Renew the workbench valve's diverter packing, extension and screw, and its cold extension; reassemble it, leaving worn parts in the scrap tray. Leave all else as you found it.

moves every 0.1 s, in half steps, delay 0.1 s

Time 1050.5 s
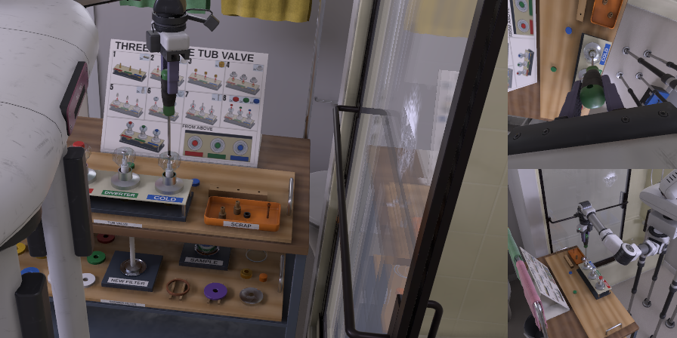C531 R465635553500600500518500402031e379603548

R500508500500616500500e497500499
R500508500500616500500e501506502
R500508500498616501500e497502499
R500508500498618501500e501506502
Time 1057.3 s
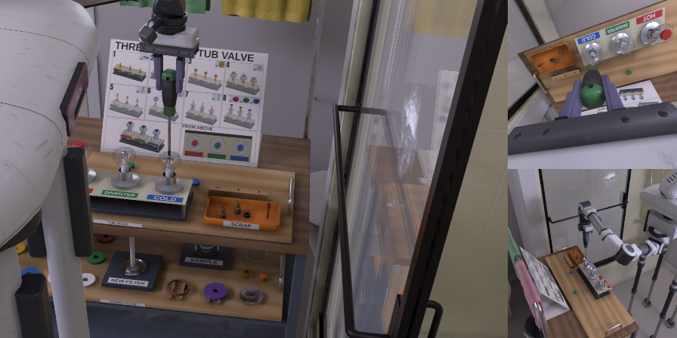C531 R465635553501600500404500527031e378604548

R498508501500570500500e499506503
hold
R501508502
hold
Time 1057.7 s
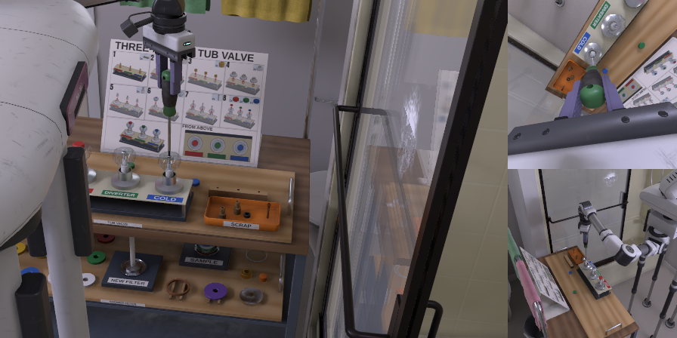C531 R465635553501600500429500571031e378604548

R501506502
R501496502500498500500
R501486502500486500500
R500484500501446502500
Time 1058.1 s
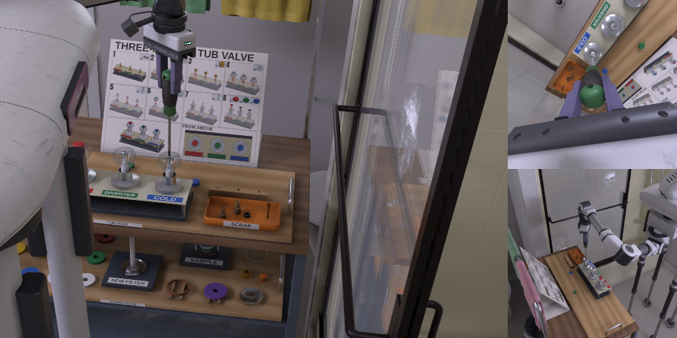C531 R465635553500600500428500569031e378604548

R501492497501406502500
R502500499500388500500
R501502502500384500500
R501500502502384499500e496482488
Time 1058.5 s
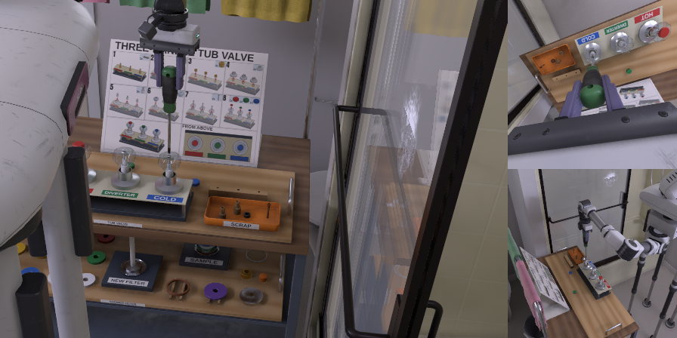C531 R465634553500600500400500508031e377597545

R501498502502384499500e500502500
R501500502500382500500e500500500
R501502502500382500500e501500502
R500502500500384500500e499498498
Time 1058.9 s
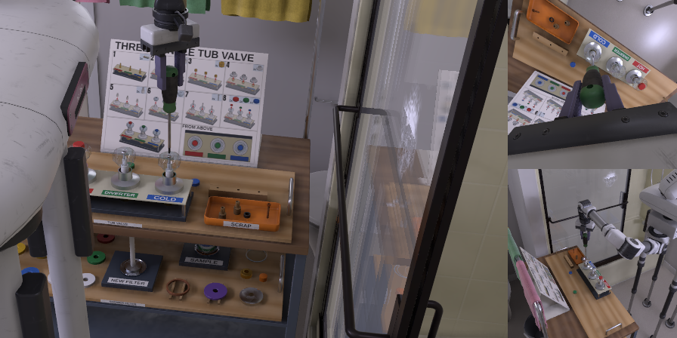C531 R465634553500600500430500429031e377594543

R500500500500384500500e500502500
R499500503501382502500e500500500
R499500503501382502500e500500500
R498500501502384499500e500508504
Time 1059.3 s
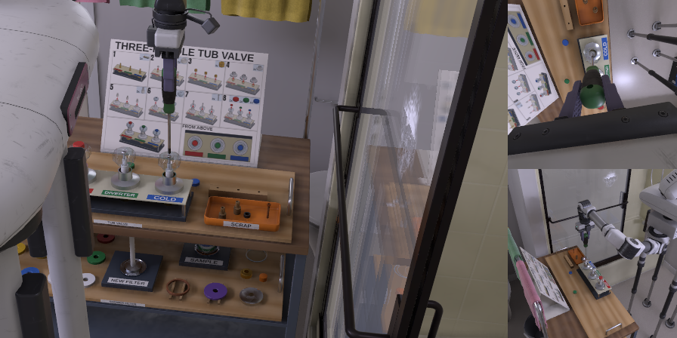C531 R465634554500600500509500400031e377594543

R500500500502384499500e498504501
R498502501500382500500e500500500
R497500499501382502500e498502501
R497500499501384502500e499496498
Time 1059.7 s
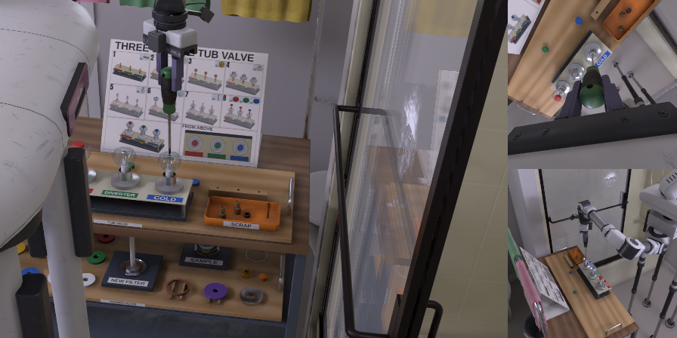C531 R465634554500600500582500443031e377595544

R500500500500384500500e500500500
R500500500500382500500e497498499
R499502498500382500500e500500500
R499502498501382502500e497500499
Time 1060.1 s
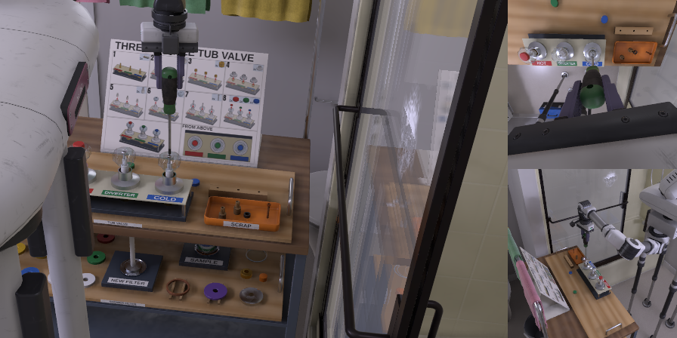C531 R465634554500600500596500526031e377595544

R499500498501392502500e500502500
R500500500501432502500
R500502500500474500500
R500506500500498500500
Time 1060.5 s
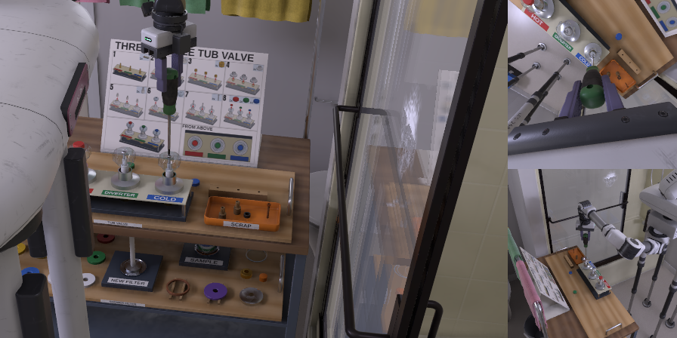C531 R465635553499600500562500578031e377594543

R500508500500506500500
R500508500500516500500
R498510501500532500500
R499508503500566500500
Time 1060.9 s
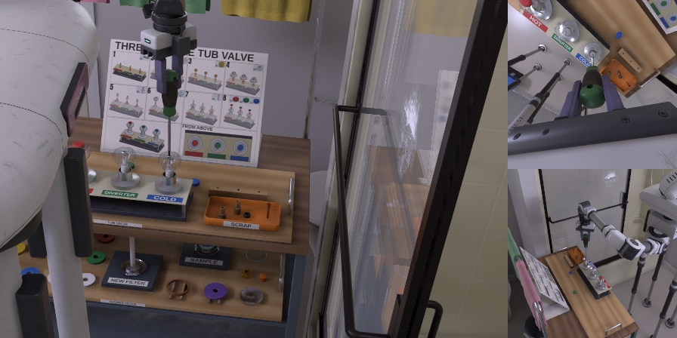C531 R465635553500600500571500570031e376596544

R501508502500598500500
R501508502500612500500
R501508502500616500500
R501508502500616500500e502518508
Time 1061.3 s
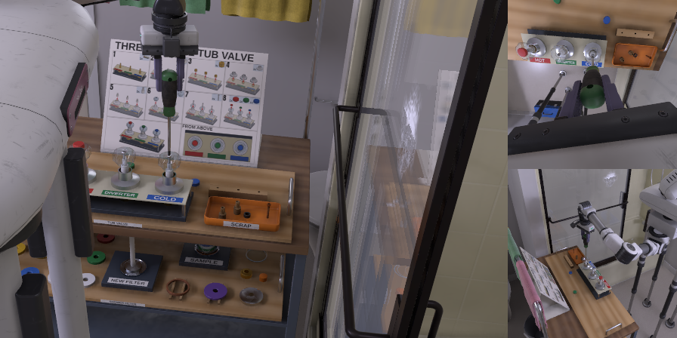C531 R465636553500600500599500511031e378601547

R502508504500616500500e499506503
R501508502500616500500e497498499
R501508502500616500500e501504502
R501508502500616500500e497500499
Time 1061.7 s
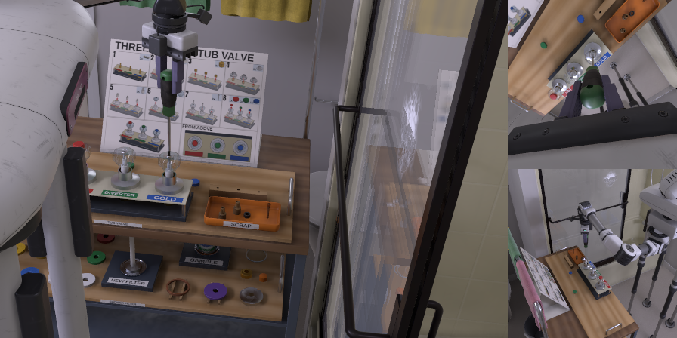C531 R465636553500600500574500433031e378603548

R501508502500618500500e501506502
R503508501500618500500e500500500
R503508501500616500500e501504502
R500508500500616500500e497500499
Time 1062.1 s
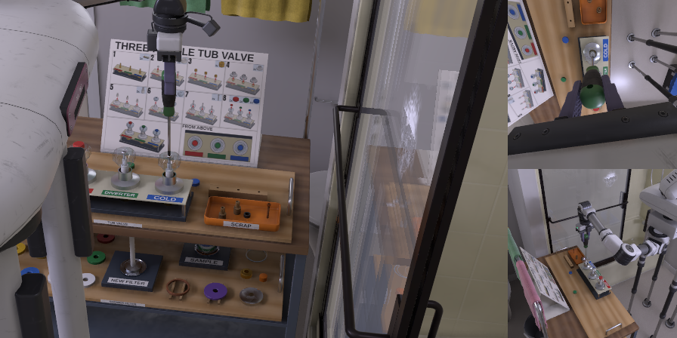C531 R465636553500600500497500400031e379604548

R500508500500616500500e499508503
R500508500500616500500e497500499
R500508500500616500500e501504502
R500508500500616500500e497500499
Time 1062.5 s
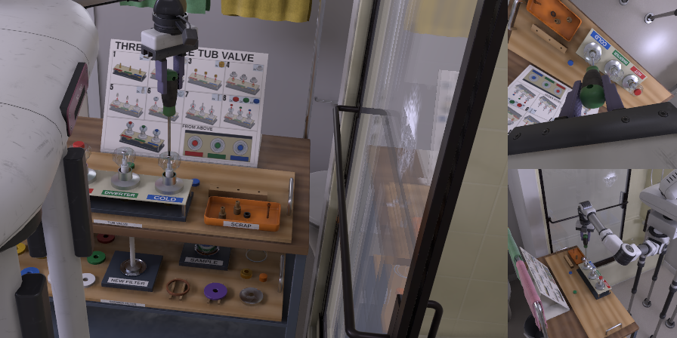C531 R465636553500600500423500436031e379604548

R500508500498616501500e501504502
R498508501498616501500e497500499
R498508501500618500500e499506503
R498508501500616500500e497500499
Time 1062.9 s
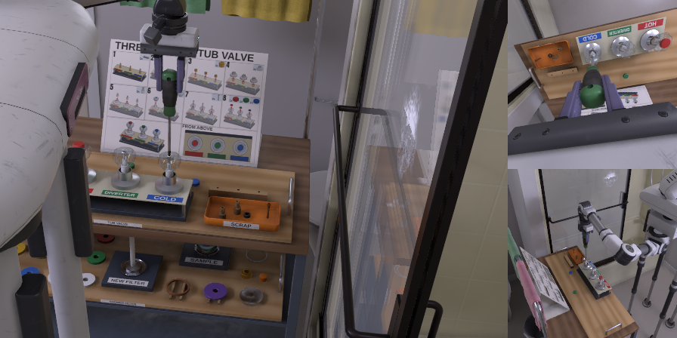C531 R465636553500600500401500516031e378604548

R498508501500608500500e498502501
R498508501500570500500e499508503
R501508502
R501508502
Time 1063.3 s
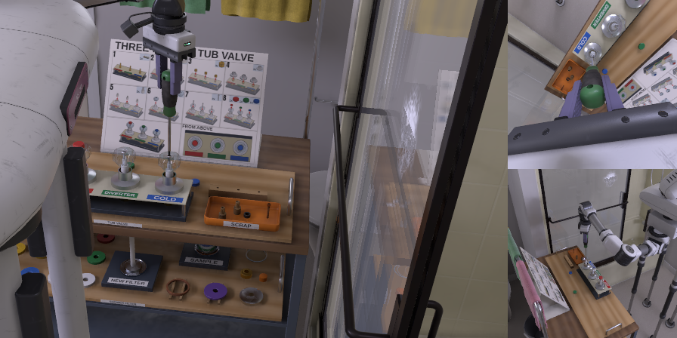C531 R465636553501600500429500571031e378604548

hold
R501506502
R501496502501498502500
R500486500501486502500
R500486500501446502500
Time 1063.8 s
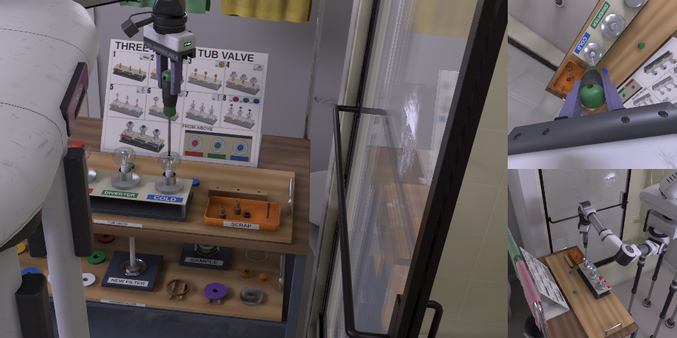C531 R465635553500600500429500570031e379604548

R502492499502406499500
R502498499502388499500
R500500500500384500500
R501502502500382500500e497482490
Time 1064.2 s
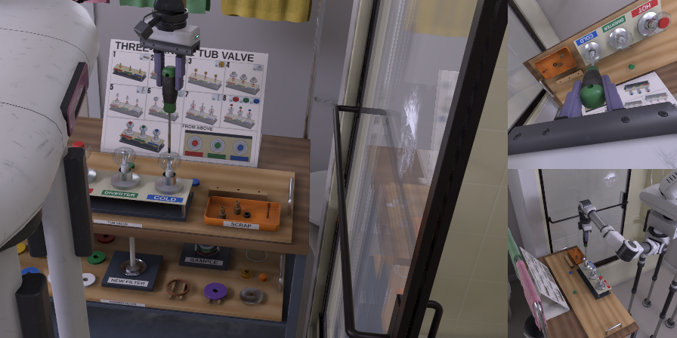C531 R465634553500600501402500519031e377597545

R501500502502382499500e500500500
R501500502500384500500e500500500
R501500502500384500500e501502502
R501500502502384499500e499498498
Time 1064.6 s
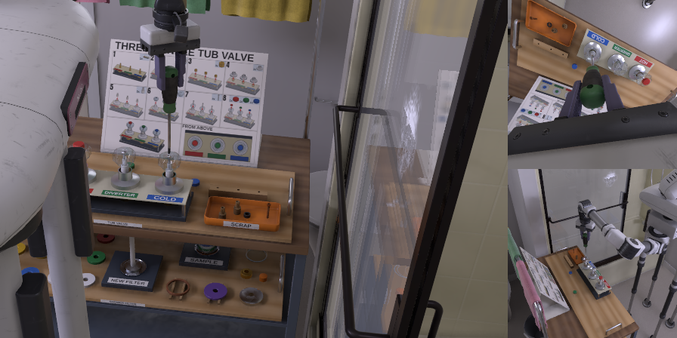C531 R465634553500600500430500429031e377594544

R500502500502384499500e498502501
R498502501500382500500e498502501
R498500501500382500500e499498498
R498500501500382500500e500502500
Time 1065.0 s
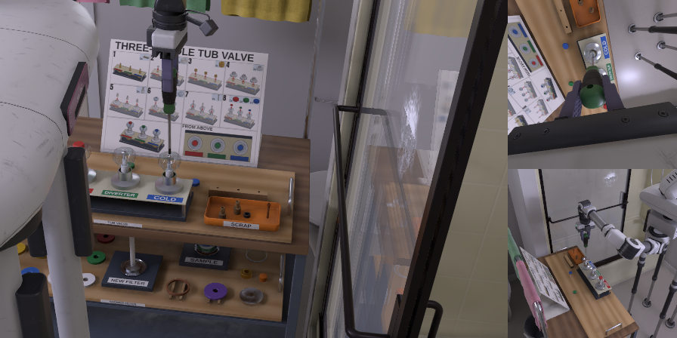C531 R465634553500600500498500400031e377594544

R498500501500384500500e501504502
R498500501501384502500e499504503
R498500501501382502500e499504503
R500502500503382501500e499496498
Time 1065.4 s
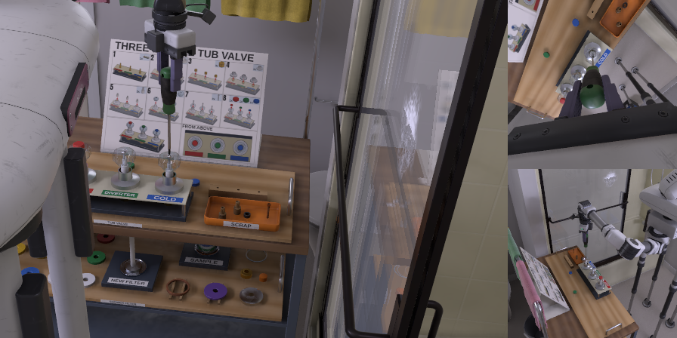C531 R465634554500600500575500434031e377595544

R500502500500384500500e498502501
R499500498500384500500e497498499
R497500499500382500500e497500499
R499500498501382502500e499500498
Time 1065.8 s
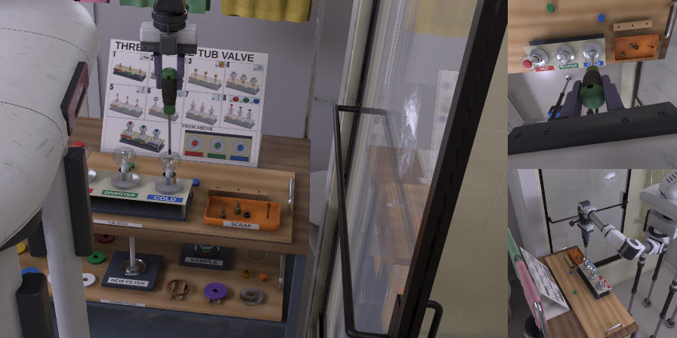C531 R465635554500600500599500515031e376595544

R499500498501390502500e500502500
R500500500501432502500
R500502500500476500500
R500506500
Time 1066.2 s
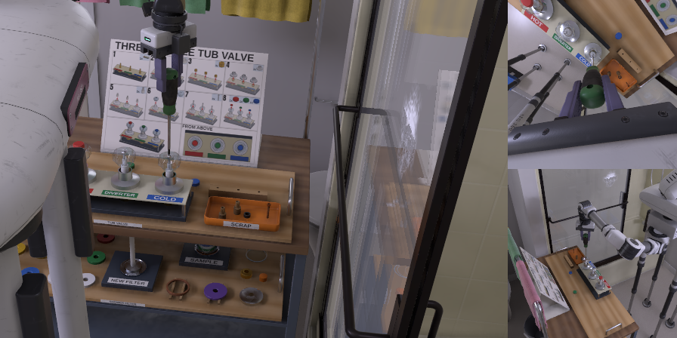C531 R465635553499600500563500578031e376594543

R500510500500504500500
R500508500500516500500
R500508500500534500500
R501508502500566500500
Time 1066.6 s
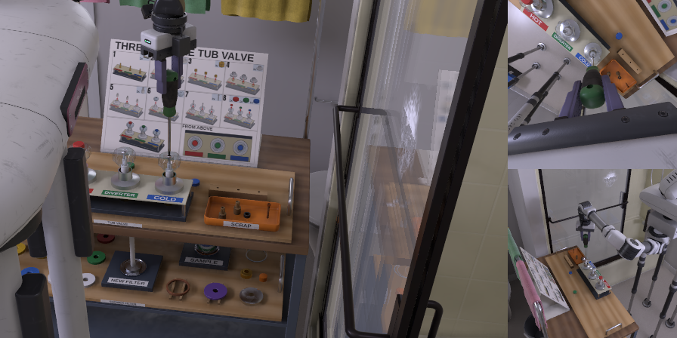C531 R465636553500600500566500575031e376595544

R501508502500598500500
R500508504500614500500e506534517
R501508502500616500500
R501508502500616500500e502518508
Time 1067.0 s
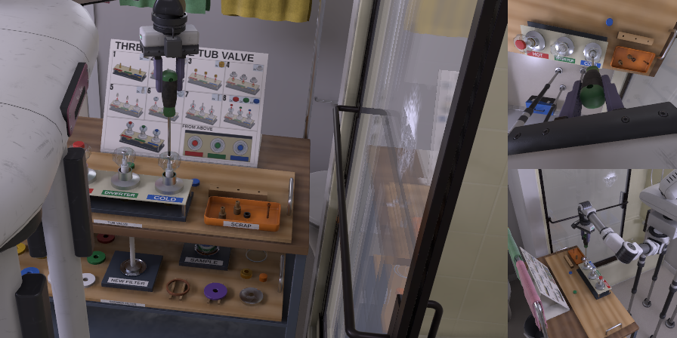C531 R465636553500600500598500521031e378601547

R501508502500616500500e502510504
R502508504500616500500e500502500
R501508502500616500500e499508503
R501508502500616500500e500500500
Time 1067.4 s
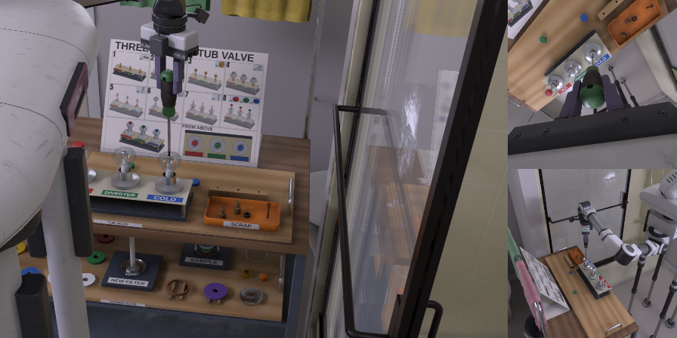C531 R465636553500600500580500441031e378603548

R503508501500618500500e501504502
R503508501500616500500e500500500
R501508502500616500500e501506502
R500508500500616500500e497500499
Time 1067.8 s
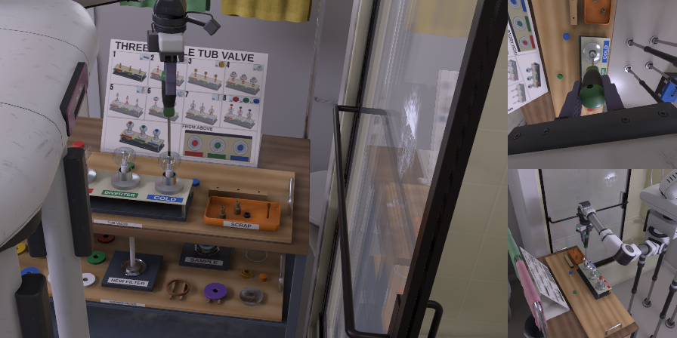C531 R465636553500600500508500400031e379603548

R500508500500616500500e501504502
R500508500500616500500e498502501
R500508500498618501500e501504502
R500508500498618501500e497498499
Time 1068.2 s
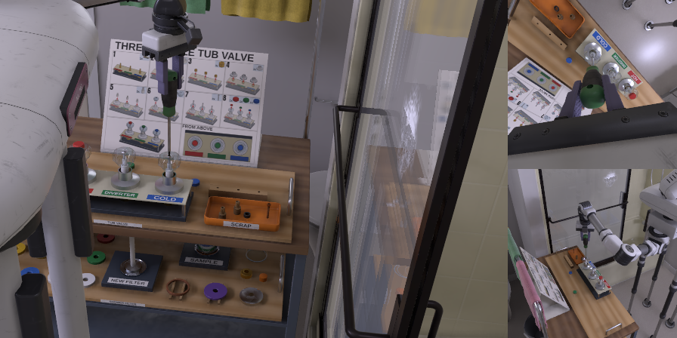C531 R465636553500600500431500428031e378604548

R500508500500616500500e499508503
R500508500500616500500e497500499
R498508501500616500500e498504501
R498508501498616501500e497500499
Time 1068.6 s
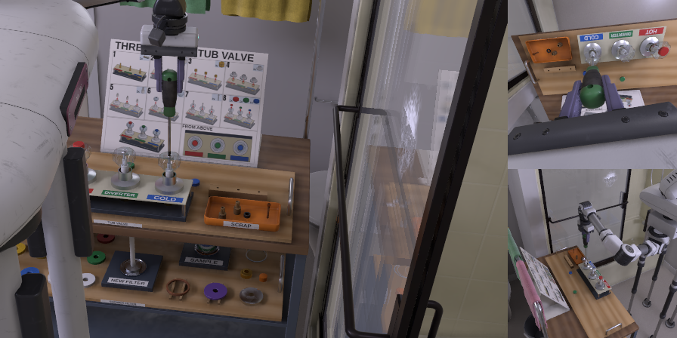C531 R465636553500600500400500506031e378604548

R498508501500610500500e498504501
R498508501500570500500e499506503
hold
R501508502
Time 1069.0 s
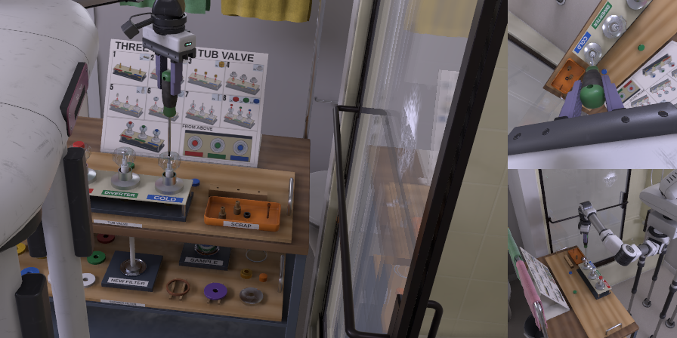C531 R465636553501600500428500570031e378604548

hold
R501506502
R501496502500498500500
R501486502500486500500
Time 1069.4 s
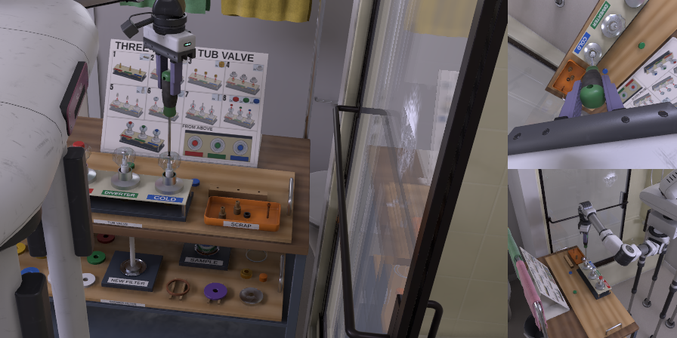C531 R465636553500600500429500570031e378604548

R500486500501448502500
R501492497501408502500
R502498499500386500500
R501500502502382499500
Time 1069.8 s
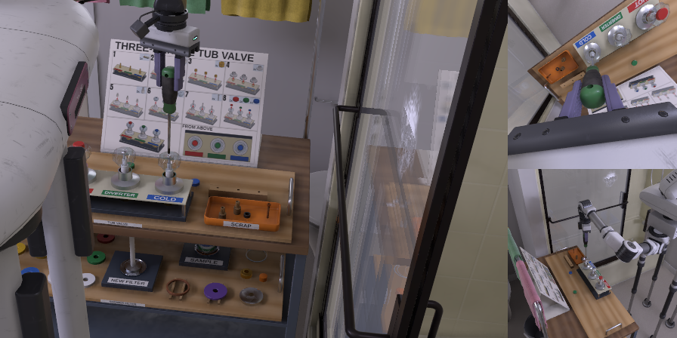C531 R465634553500600500405499530031e378599546

R501502502502384499500e497482490
R500500500500384500500e501504502
R501502502500384500500e500502500
R501500502500382500500e501502502
